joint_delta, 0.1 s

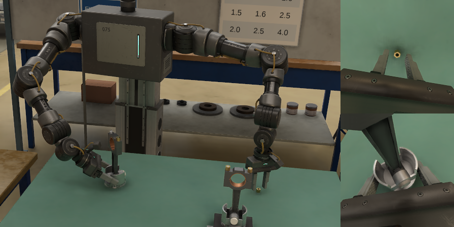R joints 70 5 -121 67 -14 34 -130, 452 97 33, -35 74 -57, 90 43 0, 80. L joints 78 81 -119 87 -49 0 -47, 327 637 27, -1 0 -100, 58 -81 0, 37. Torso joints 795. Camera 1977 725 969, -89 -24 -38, -28 96 4

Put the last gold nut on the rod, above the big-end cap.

R500499500500500500500487 L488493495492517502502500
